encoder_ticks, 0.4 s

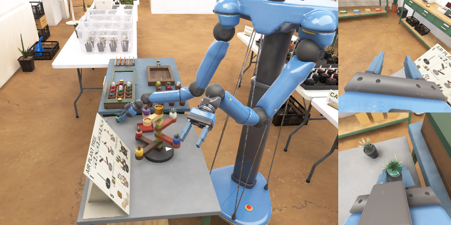R joints 56 12 67 17 -30 -22, 435 -686 27, 55 -55 -63, -71 -71 0, 38. L joints -25 29 102 -31 -79 -154, 696 45 383, 85 15 -50, 17 -99 0, 56. Torso joints 705. Base. Camera 1343 476 989, -65 -54 -53, -65 76 2
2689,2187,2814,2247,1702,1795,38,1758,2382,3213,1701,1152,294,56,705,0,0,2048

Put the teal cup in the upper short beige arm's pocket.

2687,2164,2937,2218,1602,1828,30,1759,2381,3214,1701,1152,293,56,705,0,0,2048
